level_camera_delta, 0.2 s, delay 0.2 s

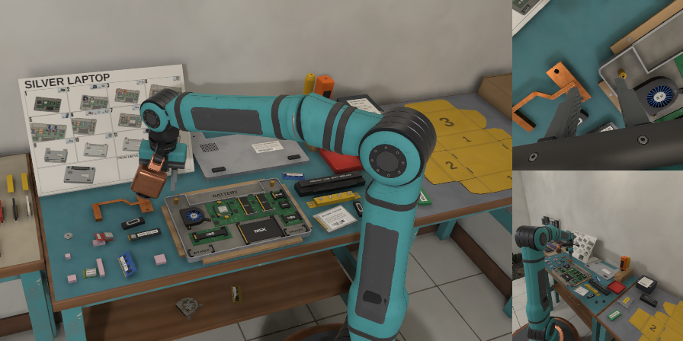R -141 924 1089, 0 100 0, 100 0 -1, 42. Camera 994, 7 62 79, 99 -11 0

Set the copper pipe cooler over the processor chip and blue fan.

R447517507500455500500
